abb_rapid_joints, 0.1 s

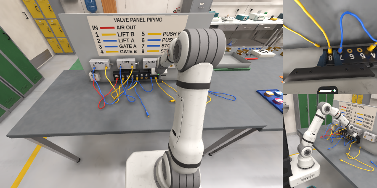R joints 2 23 106 3 19 -5, 681 -21 94, 53 0 -85, 0 100 0, 22. Torso joints 405. Base. Head -3 46. Camera 5 145 597, 70 -4 -72, -6 -100 0
MoveAbsJ [2.3,23.2,105.8,3.0,19.2,-4.7], vmax, fine, tool0;
g_MoveTo 22.1;
Set_torso [404.6];
Set_base [0.0,0.0,0.0];
Set_head [-3.5,45.8];

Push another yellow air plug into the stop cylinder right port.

MoveAbsJ [5.9,20.6,106.1,17.1,22.9,-26.8], vmax, fine, tool0;
Set_base [0.1,0.0,0.0];
